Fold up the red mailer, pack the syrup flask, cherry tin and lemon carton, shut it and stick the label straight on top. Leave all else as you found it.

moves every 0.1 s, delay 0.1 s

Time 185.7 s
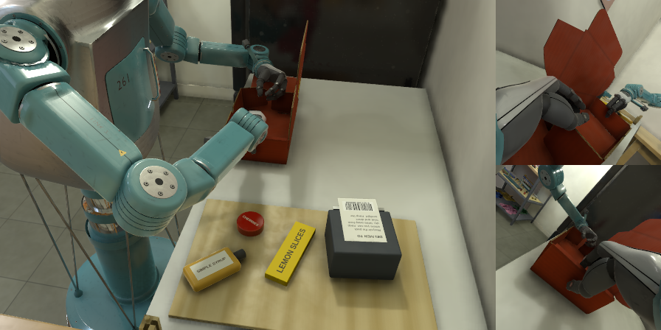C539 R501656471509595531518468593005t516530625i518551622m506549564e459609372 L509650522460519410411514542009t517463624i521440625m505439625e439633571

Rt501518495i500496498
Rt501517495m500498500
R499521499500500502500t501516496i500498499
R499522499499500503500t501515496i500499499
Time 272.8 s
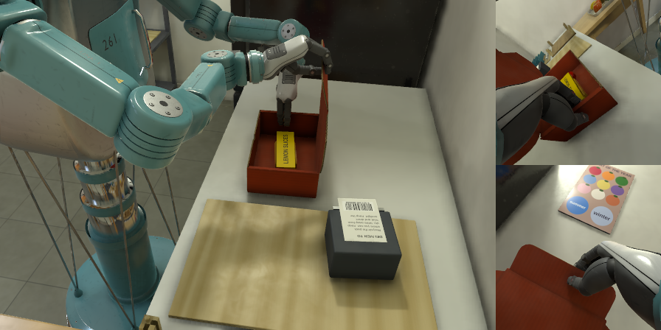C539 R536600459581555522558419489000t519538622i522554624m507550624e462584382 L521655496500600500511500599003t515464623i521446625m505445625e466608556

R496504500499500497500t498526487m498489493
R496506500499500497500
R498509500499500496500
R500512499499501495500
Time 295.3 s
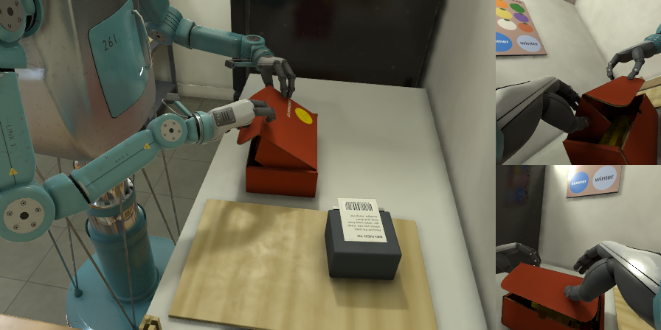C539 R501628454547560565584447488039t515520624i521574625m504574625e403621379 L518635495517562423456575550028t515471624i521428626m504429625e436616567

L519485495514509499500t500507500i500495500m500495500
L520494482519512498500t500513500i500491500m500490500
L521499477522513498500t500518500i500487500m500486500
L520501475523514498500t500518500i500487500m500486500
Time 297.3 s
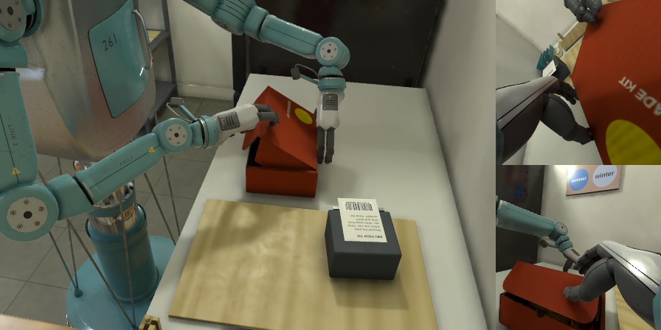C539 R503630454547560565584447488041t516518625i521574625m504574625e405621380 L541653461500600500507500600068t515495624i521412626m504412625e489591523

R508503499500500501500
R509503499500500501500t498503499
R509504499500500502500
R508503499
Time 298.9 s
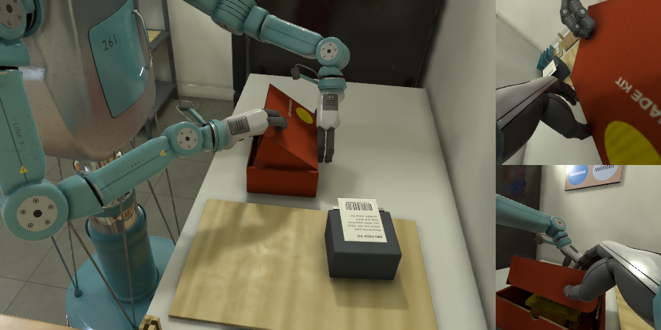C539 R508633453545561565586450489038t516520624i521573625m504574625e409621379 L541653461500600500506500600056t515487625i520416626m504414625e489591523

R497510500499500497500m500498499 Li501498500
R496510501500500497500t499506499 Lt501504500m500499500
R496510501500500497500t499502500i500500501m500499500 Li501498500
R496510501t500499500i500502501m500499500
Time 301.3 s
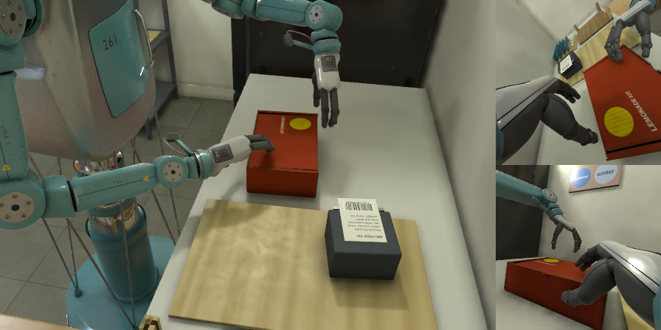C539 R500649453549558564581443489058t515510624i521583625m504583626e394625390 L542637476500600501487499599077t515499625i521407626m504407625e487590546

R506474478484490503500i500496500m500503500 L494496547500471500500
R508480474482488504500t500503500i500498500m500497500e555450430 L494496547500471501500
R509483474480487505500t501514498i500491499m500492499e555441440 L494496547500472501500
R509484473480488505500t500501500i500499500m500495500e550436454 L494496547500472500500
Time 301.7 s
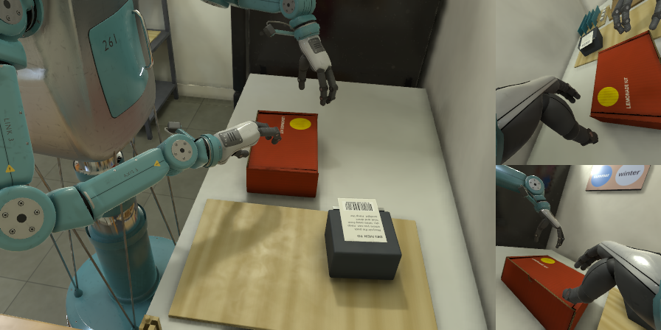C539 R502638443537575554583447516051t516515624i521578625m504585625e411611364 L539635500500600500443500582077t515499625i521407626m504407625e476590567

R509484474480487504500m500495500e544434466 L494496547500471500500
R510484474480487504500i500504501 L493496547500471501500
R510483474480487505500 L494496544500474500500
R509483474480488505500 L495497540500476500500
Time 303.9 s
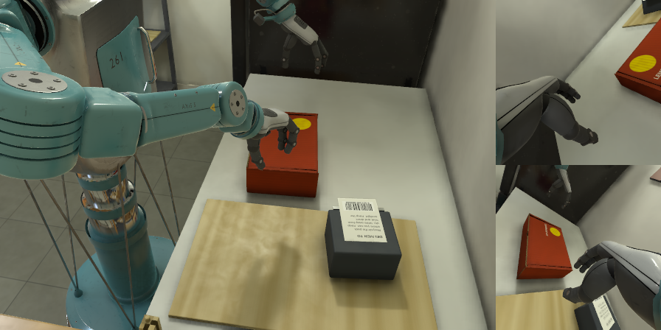C539 R508626420513598512573482566047t515516624i521578626m504578625e442558345 L535632529500600500406500534077t515499625i521407626m504407625e461586590

Re500510496 Le504512503
Re500510496 L500499500e504512503
Re500511496 Le505512503
Re500513496 Le505512502
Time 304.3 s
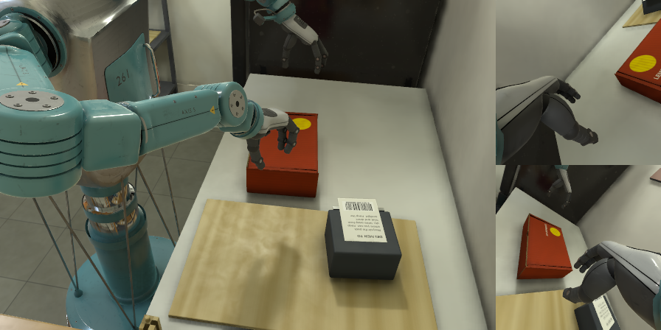C539 R508626420513598511573482566047t515516624i521578626m504578625e441562343 L535632529500600500406500534077t515499625i521407626m504407625e463591591

Re500513497 L500500500e505512502
Re500512497 Le505512502
Re501513497 Le505513502
Re501513497 L500500500e505513501
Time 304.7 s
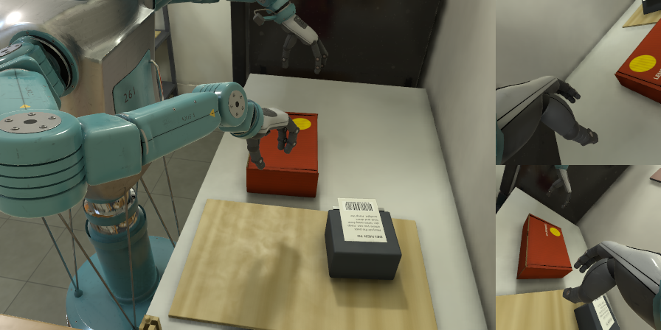C539 R508626420513598511573482566047t515516624i521578626m504578625e441568342 L535632529500600500406500534077t515499625i521407626m504407625e465596592

R500501500e501511498 Le505512501
Re501509498 Le505510501
R500501500 L500501500
Re501507499 Le503506500
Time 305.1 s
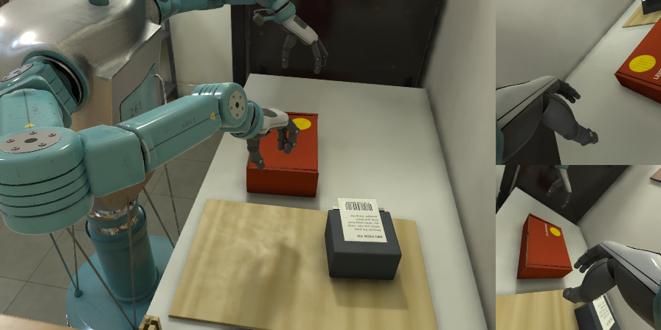C539 R508626420513598511573482566047t515516624i521578626m504578625e441573341 L535632529500600500406500534077t515499625i521407626m504407625e467601592

hold
R500502500
hold
hold
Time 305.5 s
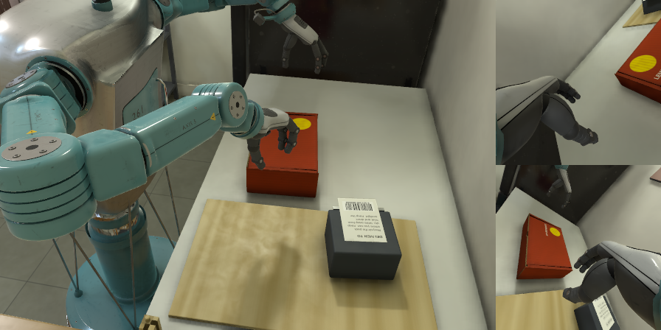C539 R508626420514598512573482566047t515516624i521578626m504578625e441574340 L535632529500600500406500534077t515499625i521407626m504407625e468603592

hold
hold
Le502511497
Le504521494
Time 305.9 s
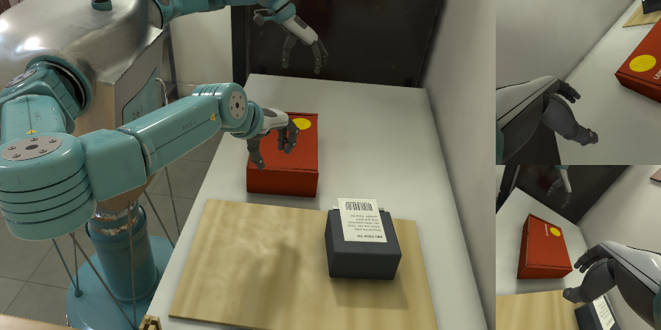C539 R508626420513598512573482566047t515516624i521578626m504578625e441574340 L535632529500600500406500534077t515499625i521407626m504407625e468603592

Le505528490
Le506530487
Le507533483
Le508535479
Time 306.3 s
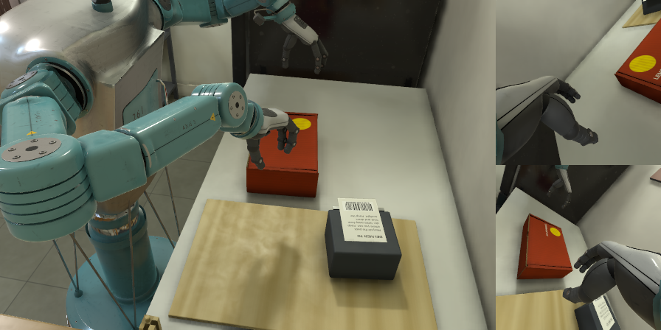C539 R508626420513598512573482566047t515516624i521578626m504578625e441575340 L535632529500600500406500534077t515499625i521407626m504407625e470614589

Le508535476
Le509533473
Le510531470
Le509526471
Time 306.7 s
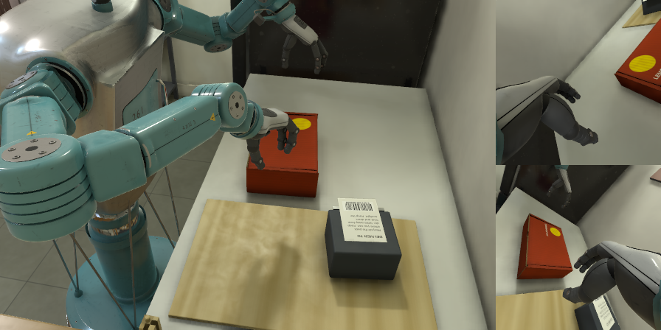C539 R508626420513598512573482566047t515516624i521578626m504578625e441575340 L535632529500600500406500534077t515499625i521407626m504407625e473628579

hold
hold
hold
hold
hold
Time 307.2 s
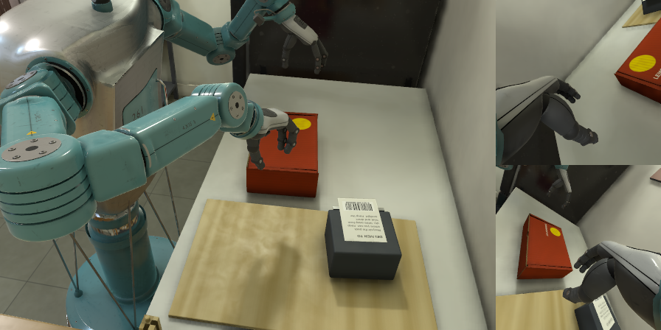C539 R508626420513598512573482566047t515516624i521578626m504578625e441575340 L535632529500600500406500534077t515499625i521407626m504407625e475635571

B504506500
B511518500
B518528500
B519530500
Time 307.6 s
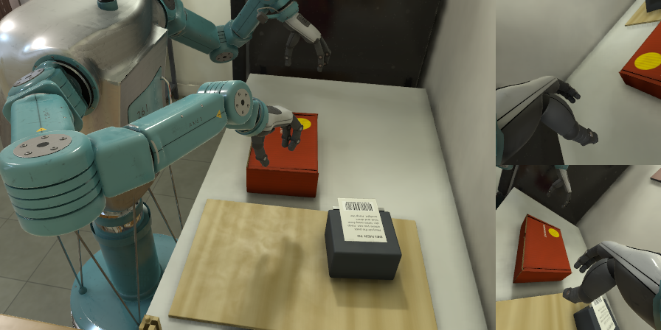C539 R510626422514598512573482566047t515516624i521578626m504578625e444575343 L537632531501600501406500534077t515499625i521407626m504407625e478635574

B514522500
B506509500
L498498498500500500500
L499499498
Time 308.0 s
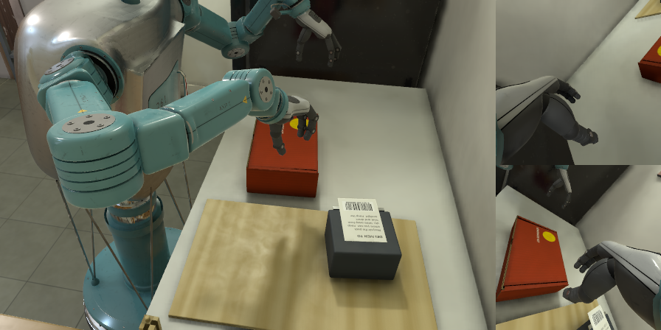C539 R519626431513598511573483567047t515516624i521578626m504578625e452575351 L546632541500600500406500534077t515499625i521407626m504407625e486635583

hold
hold
hold
R501500499499499500500
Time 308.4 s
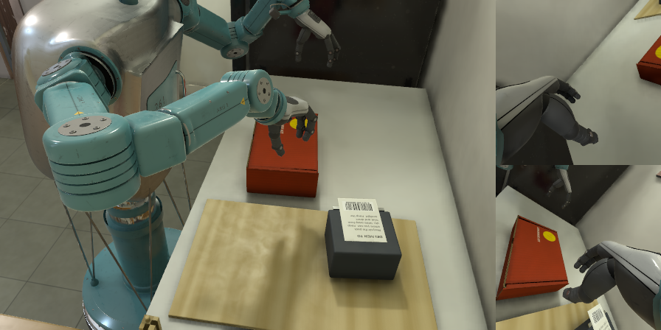C539 R519626430513598512573482566047t515516624i521578626m504578625e452575351 L546632540500600500406500534077t515499625i521407626m504407625e485635582

R509501494495494502500
R519501489491489505500
R525501485488485506500
R527502484486483506500
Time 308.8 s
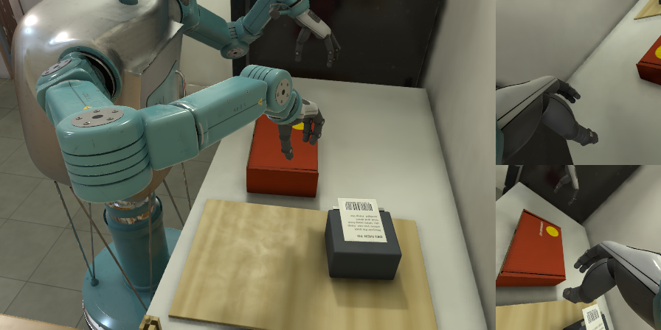C539 R522626428509599506567490573047t515516624i521578626m504578625e455573353 L545632540500600500406500534077t515499625i521407626m504407625e486635582

R528502484486482507500
R529502484486481507500
R529502483485481507500
R528502483485481506500e532497532
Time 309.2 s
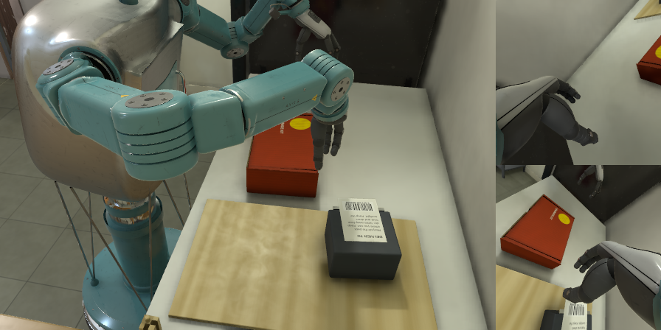C539 R534627420500599487545512588047t515516624i521578626m504578625e468573362 L546632540500600500406500534077t515499625i521407626m504407625e486635582

R528502483485482506500e531497536
R527504483485482506500e530500539
R523512486487485506500
R518521488490488504500
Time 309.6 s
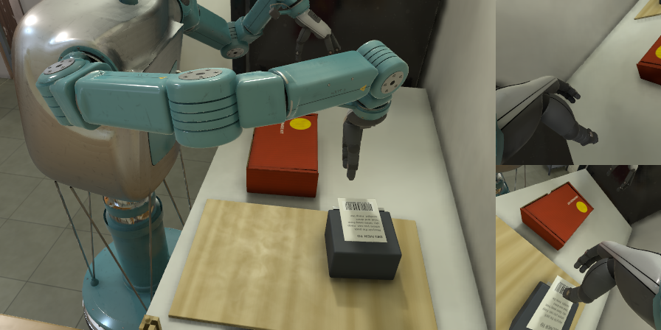C539 R547629411496593463514537592047t515516624i521578626m504578625e482573377 L546632540500600500406500534077t515499625i521407626m504407625e486635582

R511528491494493502500
R504529495
R500527495
R499524494
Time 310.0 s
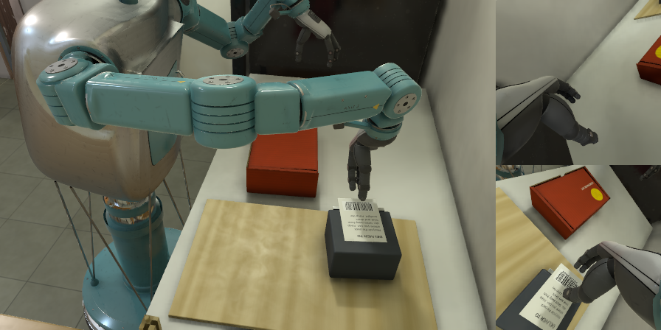C539 R550640408497590457505544590047t515516624i521578626m504578625e488579384 L546632540500600500406500534077t515499625i521407626m504407625e485635582

R500516491
R500507489
R500501492
hold
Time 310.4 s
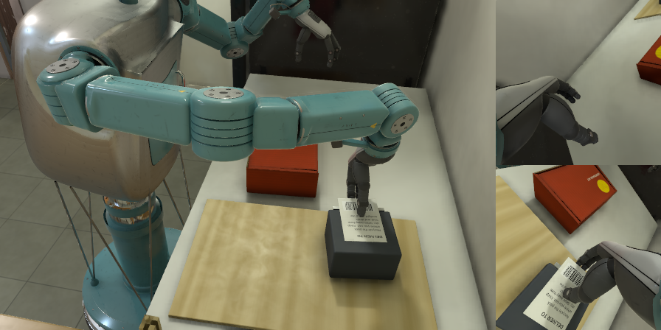C539 R550646404497590456506544590047t515516624i521578626m504578625e487583382 L546632540500600500406500534077t515499625i521407626m504407625e485635582

hold
R500500500
Rt500503500i500497500m500498500
Rt500506500i500494500m500495500
R500499501
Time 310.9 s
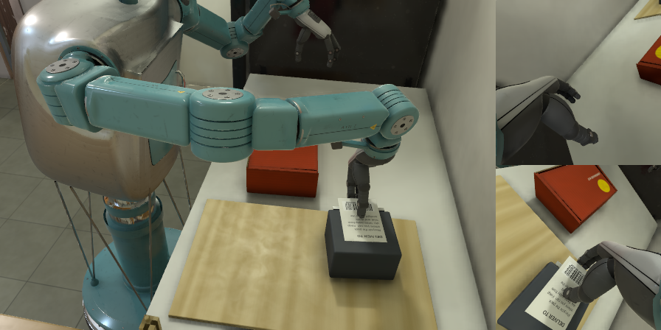C539 R550646404497590456506544590045t515517625i521576626m504577625e487583382 L546632540500600500406500534077t515499625i521407626m504407625e485635582

R500498501t500505500i500495500m500496501
R500498501t500506500i500494500m500494501e500495501
R500498501t500510500i500494500m500489500
Rt500504500i500494500m500494500
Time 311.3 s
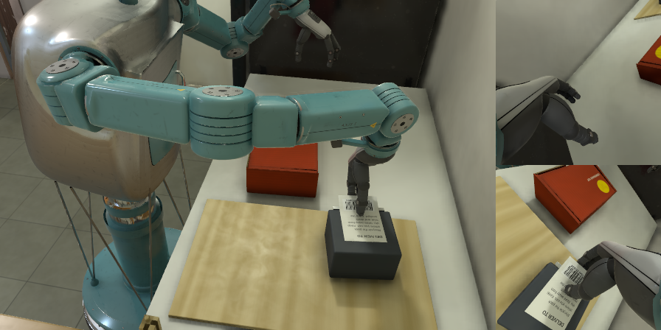C539 R550645404497590456506544590033t516523625i521570626m504572626e487582382 L546632540500600500406500534077t515499625i521407626m504407625e485635582

R500499501t500504500i500495500m500494500
R500498501t500502499i500497499m500499499
R500498501t500508498i500495498m500497498
R500498501t499504500i500496500m500496500
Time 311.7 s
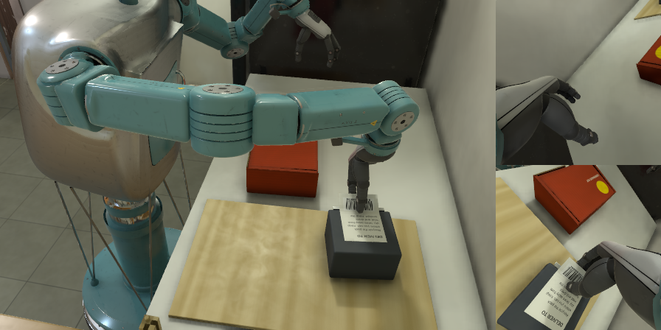C539 R550645404497590456506544590020t516529624i521563625m504564626e487581382 L546632540500600500406500534077t515499625i521407626m504407625e486635582

R500497502
R501496504t500501501i500498501m500497501
R501496505t500503500i500495500m500495500
R501496504t500504500i500495500m500494500
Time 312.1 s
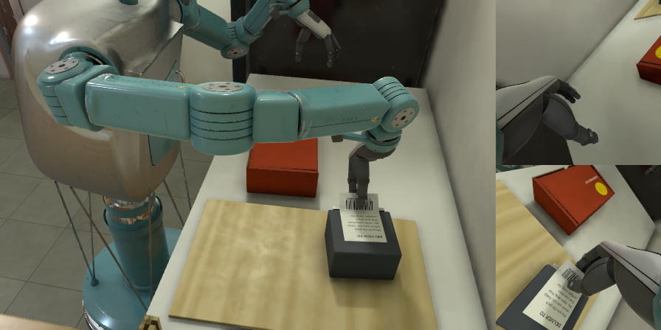C539 R550643405497590456506544590012t515533624i521559626m504560626e487581383 L546632540500600500406500534077t515499625i521407626m504407625e486635582

R500498503t500505500i500494500m500494500
R500498501t500504500i500494500m500494500
R500495497t500505500
R500491495t500505500
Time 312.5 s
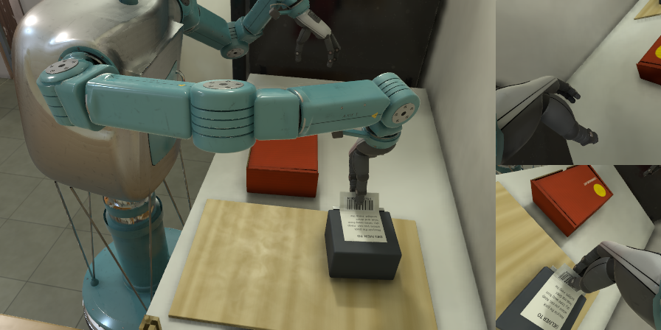C539 R551642407497590456506544590000t515538624i521553626m504553626e488580383 L546632540500600500406500534077t515499625i521407626m504407625e486635582

R499488493t500505498i500496498m500498498
R499487493t501511495i499492496m500497497
R499486492t502515493i499489495m500495497
R500484491i499490496
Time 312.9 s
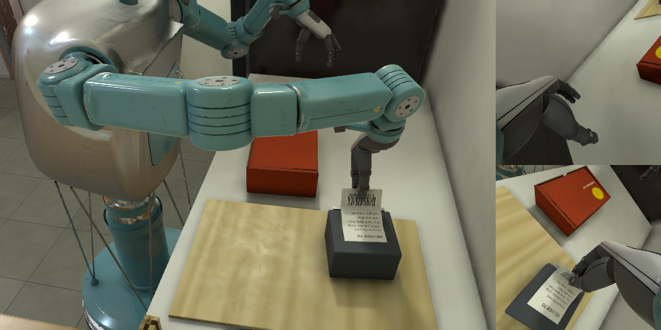C539 R550637404497590457506544590000t515540624i521551625m504551625e487578382 L546632540500600500406500534077t515499625i521407626m504407625e486635582

R500482491
R499481491
R499478491
R500475491e497487502
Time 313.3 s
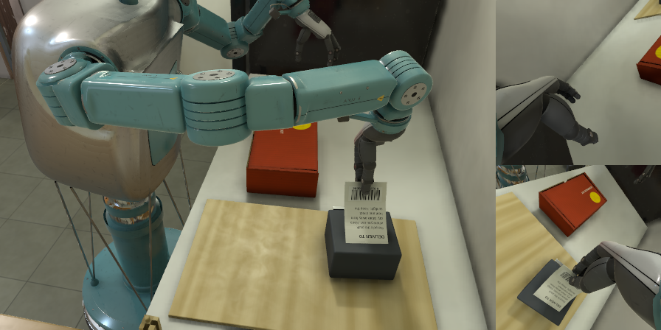C539 R550629400497590457506544590000t515540624i521550625m504551625e486576381 L546632540500600500406500534077t515499625i521407626m504407625e486635582

R500475492e497487503
R499478493e497489502
R499487496
hold
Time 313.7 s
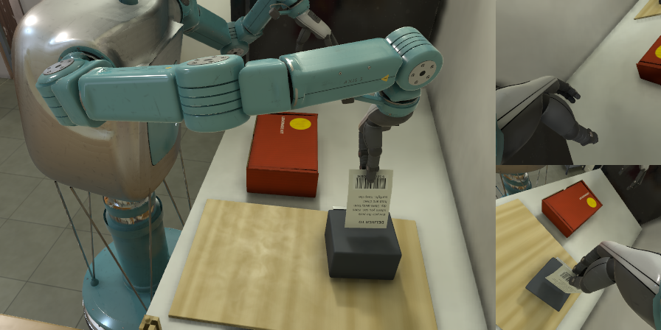C539 R550620397497590457506543590000t515540624i521550625m504551625e485571382 L545632540500600500406500534077t515499625i521407626m504407625e485635582

hold
hold
R492500513497501500500
R483500528495501500500
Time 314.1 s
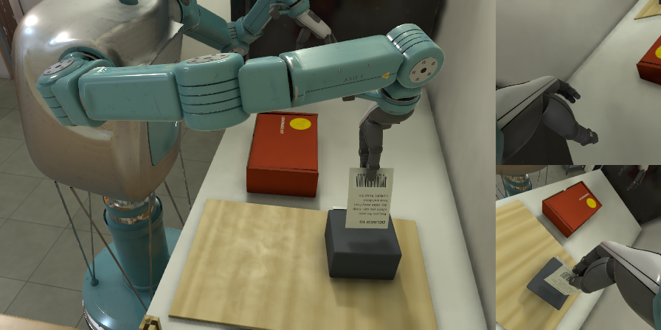C539 R549619397497590456506544590000t515540624i521550625m504551625e485570382 L546632540500600500406500534077t515499625i521407626m504407625e486635582

R477499538494501500500
R474500542494502501500
R473500543493502501500e498485508
R473500544493502501500e501484514
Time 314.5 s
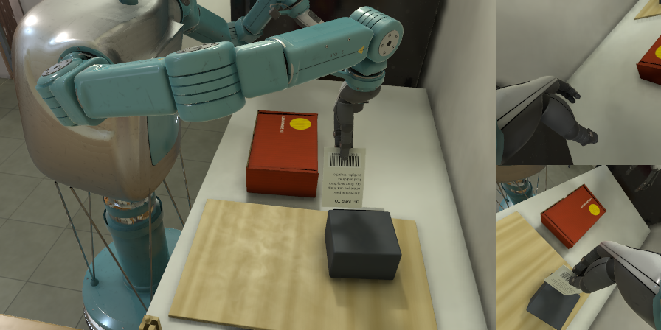C539 R541618411496586449507551585000t515540624i521550625m504551625e482566381 L545632540500600500406500534077t515499625i521407626m504407625e486635582

R472500544494502501500e504486518
R473500544494502501500e505488521
R474501544494501501500e506488526
R475502545494501501500e508490531
